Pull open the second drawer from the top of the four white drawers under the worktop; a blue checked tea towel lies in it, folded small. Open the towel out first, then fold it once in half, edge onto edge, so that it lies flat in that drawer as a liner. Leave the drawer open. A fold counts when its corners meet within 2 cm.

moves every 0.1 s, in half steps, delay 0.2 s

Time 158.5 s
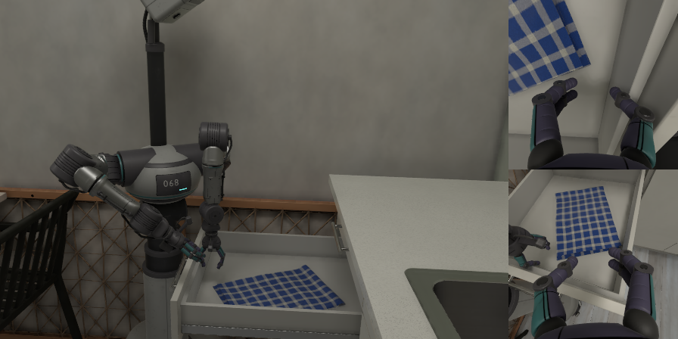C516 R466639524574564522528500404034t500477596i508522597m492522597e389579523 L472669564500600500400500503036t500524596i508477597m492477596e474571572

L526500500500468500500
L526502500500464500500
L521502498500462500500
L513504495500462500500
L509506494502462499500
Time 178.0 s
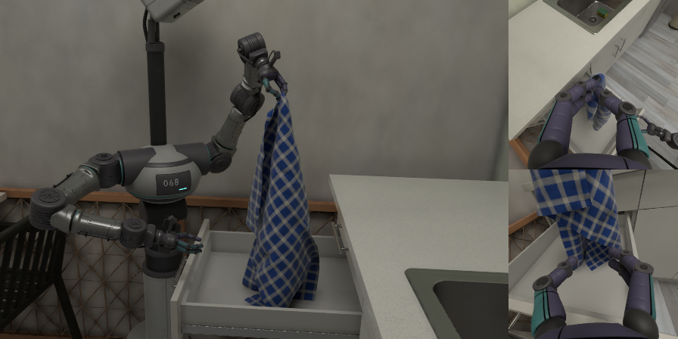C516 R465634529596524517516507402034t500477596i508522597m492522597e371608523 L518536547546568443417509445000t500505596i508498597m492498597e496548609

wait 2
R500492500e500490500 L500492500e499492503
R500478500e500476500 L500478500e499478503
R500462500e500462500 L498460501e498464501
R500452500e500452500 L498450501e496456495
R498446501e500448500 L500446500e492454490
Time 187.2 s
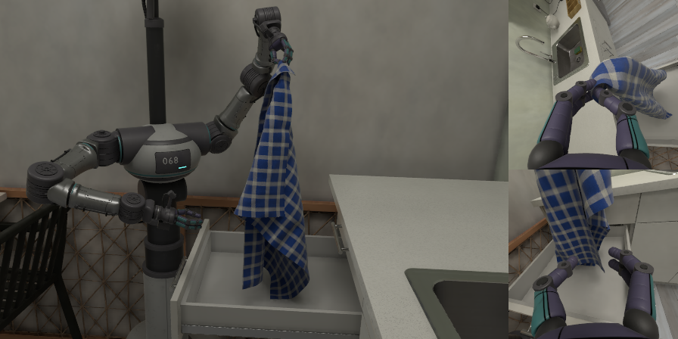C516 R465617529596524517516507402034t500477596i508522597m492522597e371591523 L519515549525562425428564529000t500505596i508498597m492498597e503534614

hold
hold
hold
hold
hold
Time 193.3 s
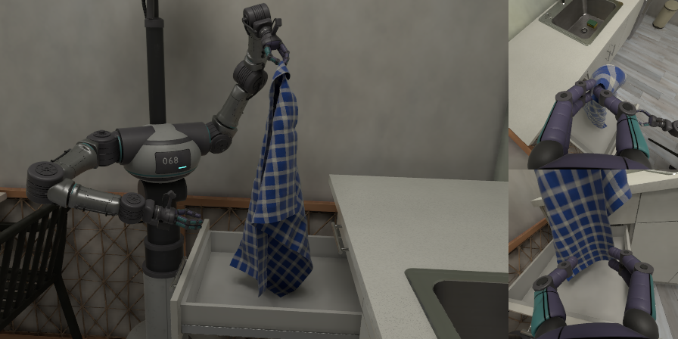C516 R465617529596524517516507402034t500477596i508522597m492522597e371591523 L518516549539567436411509455000t500505596i508498597m492498597e498531611

hold
hold
hold
hold
hold
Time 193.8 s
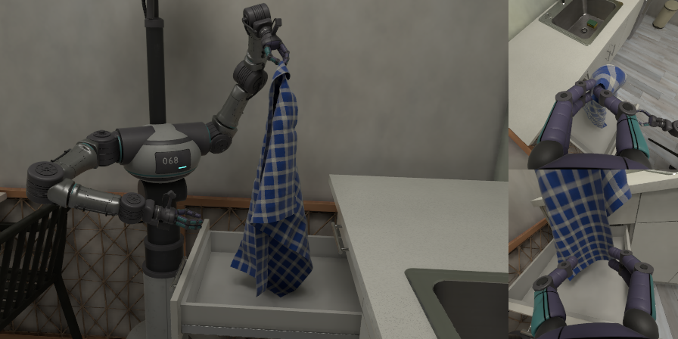C516 R465617529596524517516507402034t500477596i508522597m492522597e371591523 L518516549539567436411509455000t500505596i508498597m492498597e498531611

hold
hold
hold
hold
hold
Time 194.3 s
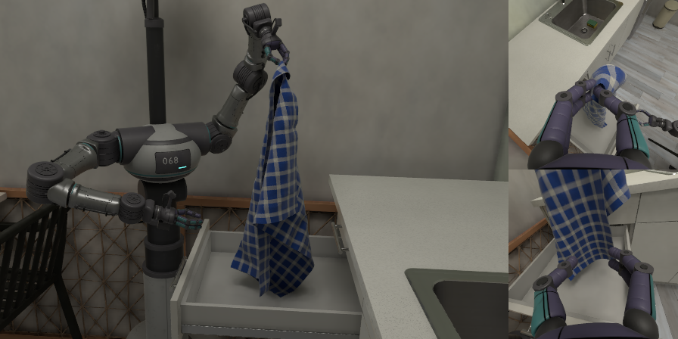C516 R465617529596524517516507402034t500477596i508522597m492522597e371591523 L518516549539567436411509455000t500505596i508498597m492498597e498531611

hold
hold
hold
hold
hold
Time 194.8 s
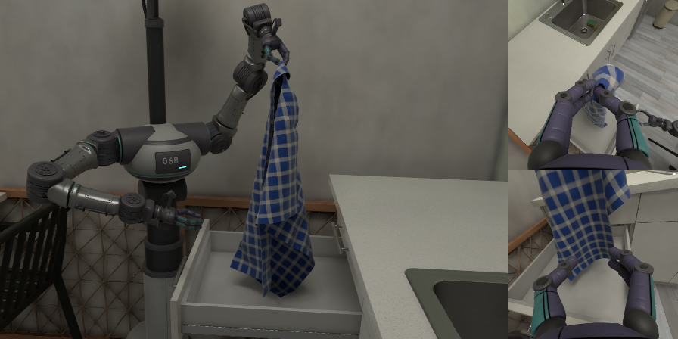C516 R465617529596524517516507402034t500477596i508522597m492522597e371591523 L518516549539567436411509455000t500505596i508498597m492498597e498531611

L498498501497496503500
L498500501495490509500
L498500501493484514500
L496500501490480519500
L497500503487476522500
L497500503486474523500
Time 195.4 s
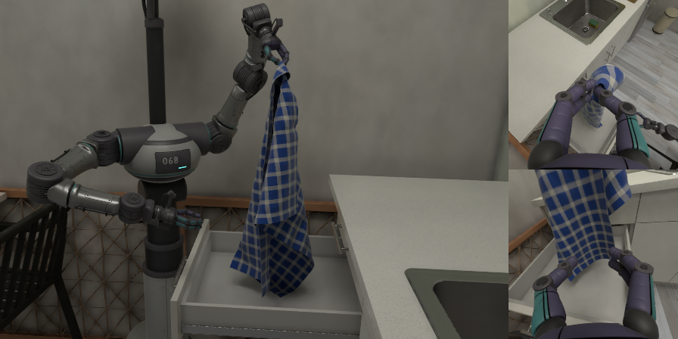C516 R465617529596524517516507402034t500477596i508522597m492522597e371591523 L518517549539567437415501448000t500505596i508498597m492498597e497531611

L497500503486474523500
L496498501487474522500
L496498501487474522500
L496500501486474523500
L497500503486476523500
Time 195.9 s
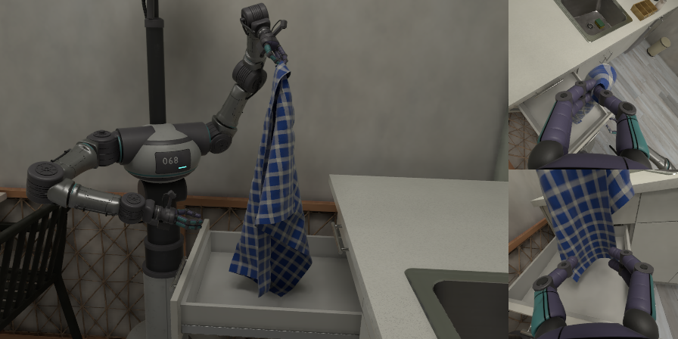C516 R465617529596524517516507402034t500477596i508522597m492522597e371591523 L517517550540568438432476430000t500505596i508498597m492498597e497530612

L497500503487476522500
L496500501488474524500
L496500501486474525500
L496500501486474523500
L497500503487474522500
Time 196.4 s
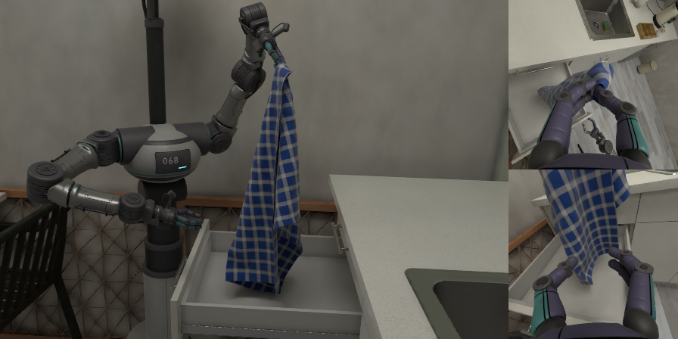C516 R465617529596524517516507402034t500477596i508522597m492522597e371591523 L516517550539569439462452421000t500505596i508498597m492498597e496530612

L496500501487476522500
L496500501486476523500
L497500503486474523500
L497498503487474522500
L496498501487474522500
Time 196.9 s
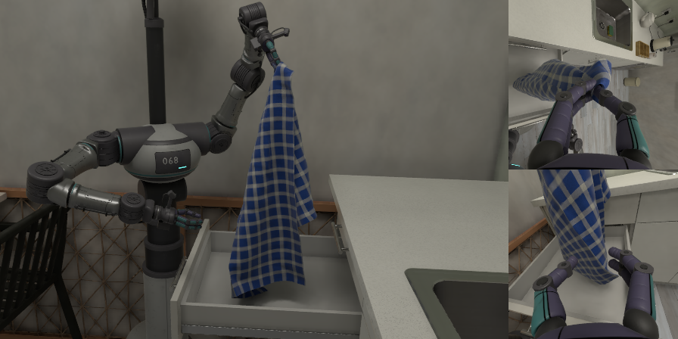C516 R465617529596524517516507402034t500477596i508522597m492522597e371591523 L515517551539570440489438422000t500505596i508498597m492498597e496530612

L496500501487474522500
L497500503486474523500
L497500503486476523500
L497500503488476524500
L496500501488474524500
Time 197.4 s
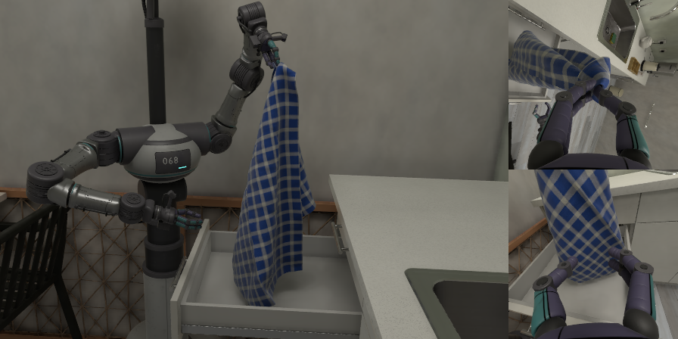C516 R465617529596524517516507402034t500477596i508522597m492522597e371591523 L514517551538571441525430433000t500505596i508498597m492498597e495529613

L496500501486474523500
L497500503486474523500
L497500503487476522500
L496500501489478520500
L498500501491484514500
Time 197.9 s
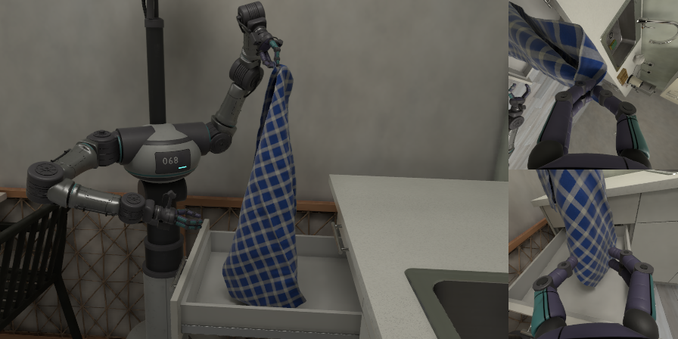C516 R465617529596524517516507402034t500477596i508522597m492522597e371591523 L514517552537572441555432451000t500505596i508498597m492498597e495529613

L499498503496490510500
L499498503498494505500
hold
L500500500
hold
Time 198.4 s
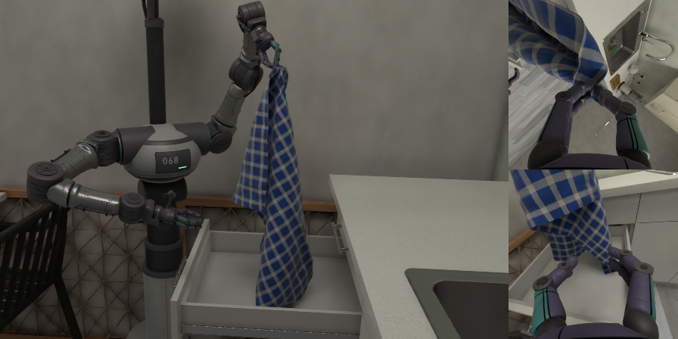C516 R465617529596524517516507402034t500477596i508522597m492522597e371591523 L513517552536572441564435460000t500505596i508498597m492498597e495529613

hold
hold
hold
hold
hold
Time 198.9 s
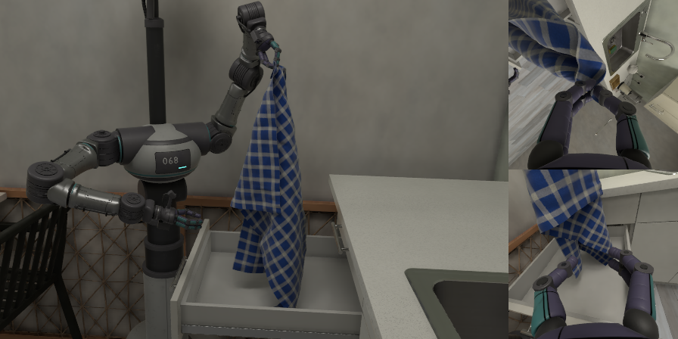C516 R465617529596524517516507402034t500477596i508522597m492522597e371591523 L513518552536572441564435460000t500505596i508498598m492498597e495529613

hold
hold
hold
hold
hold
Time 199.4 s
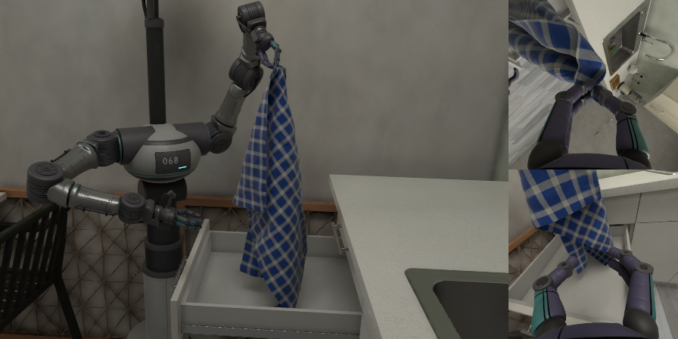C516 R465617529596524517516507402034t500477596i508522597m492522597e371591523 L513518552536572441564435460000t500505596i508498598m492498597e495529613

hold
hold
hold
hold
hold
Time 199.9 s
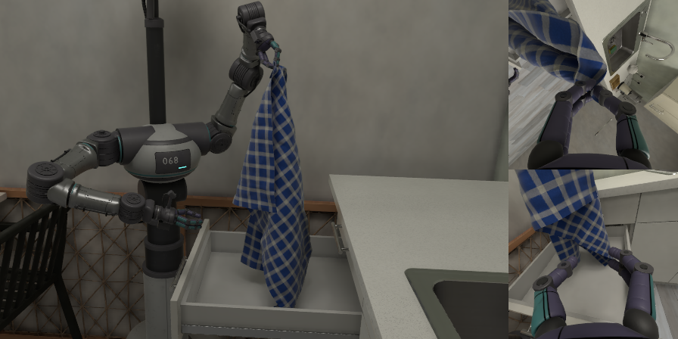C516 R465617529596524517516507402034t500477596i508522597m492522597e371591523 L513518552536572441564435460000t500505596i508498598m492498597e495529613

hold
hold
hold
hold
hold
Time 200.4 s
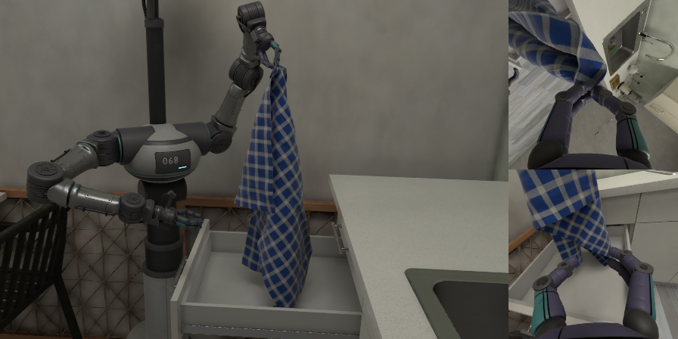C516 R465617529596524517516507402034t500477596i508522597m492522597e371591523 L513518552536572441564435460000t500505596i508498598m492498597e495529613

hold
hold
hold
hold
hold
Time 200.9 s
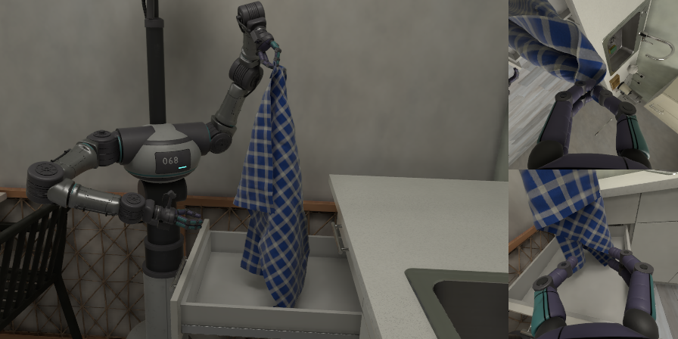C516 R465617529596524517516507402034t500477596i508522597m492522597e371591523 L513518552536572441564435460000t500505596i508498598m492498597e495529613

hold
hold
hold
hold
hold
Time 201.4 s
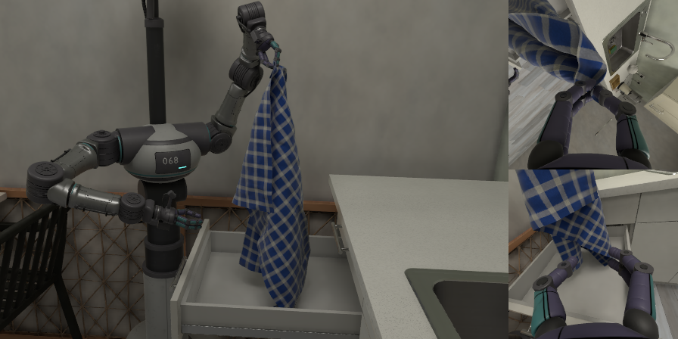C516 R465617529596524517516507402034t500477596i508522597m492522597e371591523 L513518552536572441564435460000t500505596i508498598m492498597e495529613

hold
R500498500500494500500 L499498503499506498500
R502498499500488500500 L497500503501512497500
R504498499497482499500 L496500506500522496500
R505496496497474497500 L494500507501530493500
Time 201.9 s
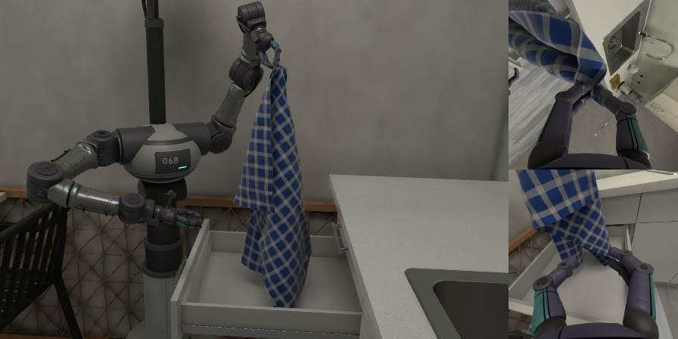C516 R465617529595524520519507402034t500477596i508522597m492522597e372590522 L513518552535572440563434458000t500505596i508498598m492498597e495529614

R505496496499470496500e519498494 L495500509503534490500
R505496496499468496500 L495502509503534490500
R505496496497466497500 L495502509501536491500
R507494495497466497500 L495502509501536491500
R507496497497468497500 L495500509503536490500
